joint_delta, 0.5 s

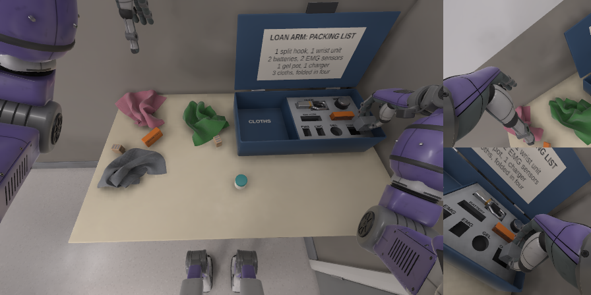R joints 42 24 29 104 26 -92 -26, 487 -452 881, 1 -14 -99, 100 4 0, 27, tips 14 26 124, 24 68 125, 6 68 125, -10 43 56. L joints 88 28 -26 108 39 -115 35, 555 174 1096, 0 0 -100, -100 0 0, 96, tips 15 12 123, 21 -106 124, 4 -106 125, -13 -107 122. Torso joints 420. Base. Head 0 60. Camera 157 0 1284, 50 0 -87, 0 -100 0

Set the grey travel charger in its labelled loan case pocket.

R488493500491498523494485t503516496i499491498m499492497r500500500
